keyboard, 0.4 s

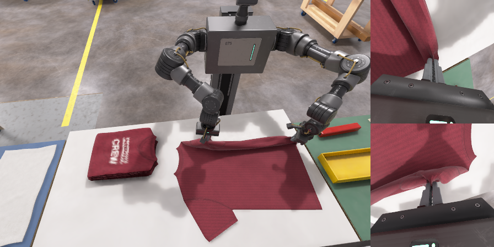R 87 833 549, 0 99 10, -99 -1 12, 4. L 574 891 575, 0 96 27, 50 -23 83, 3. Base. Camera 956, -2 79 62, 100 3 0

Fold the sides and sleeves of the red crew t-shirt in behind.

R> f28 s28 i1 x3 L> f11 s11 i2 x2
